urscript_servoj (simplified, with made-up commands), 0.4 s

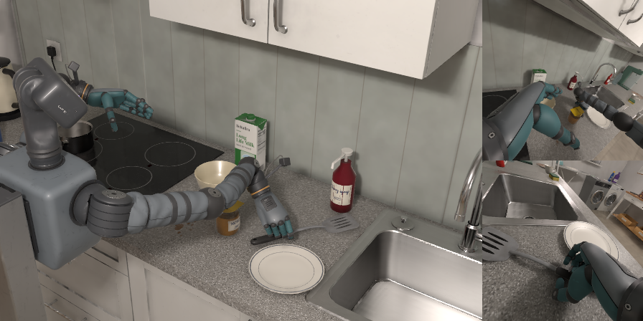R joints 70 19 -68 38 29 -103 145, 568 -334 11, 28 -20 -94, -57 -82 0, 19, tips 17 23 107, 17 69 108, 6 43 74, -10 40 66, -21 39 60. L joints 50 43 -6 123 -91 81 -116, 396 77 326, -10 -83 -54, -97 19 -11, 96, tips 15 12 123, 21 -106 124, 4 -106 125, -13 -107 122, -28 -104 102. Torso joints 772. Camera -633 -1029 1042, 71 50 -50, 58 -81 1
right: servoj([1.2301, 0.3317, -1.1786, 0.6616, 0.5045, -1.7980, 2.5329])
right: rq_move(206)
right: set_thumb([0.017, 0.023, 0.107])
right: set_index([0.017, 0.069, 0.108])
right: set_middle([0.006, 0.043, 0.074])
right: set_ring([-0.010, 0.040, 0.066])
right: set_little([-0.021, 0.039, 0.060])
left: servoj([0.8753, 0.7448, -0.0994, 2.1515, -1.5882, 1.4100, -2.0265])
left: rq_move(0)
left: set_thumb([0.015, 0.012, 0.123])
left: set_index([0.021, -0.106, 0.124])
left: set_middle([0.004, -0.106, 0.125])
left: set_ring([-0.013, -0.107, 0.122])
left: set_little([-0.028, -0.104, 0.102])
set_torso([0.772])

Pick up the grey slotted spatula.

right: servoj([1.2167, 0.2995, -1.1789, 0.5881, 0.4939, -1.7440, 2.5333])
right: rq_move(227)
right: set_thumb([0.018, 0.027, 0.107])
right: set_index([0.018, 0.061, 0.108])
right: set_ring([-0.010, 0.040, 0.065])
right: set_little([-0.021, 0.040, 0.059])
left: servoj([0.8760, 0.7438, -0.1007, 2.1493, -1.5887, 1.4099, -2.0278])
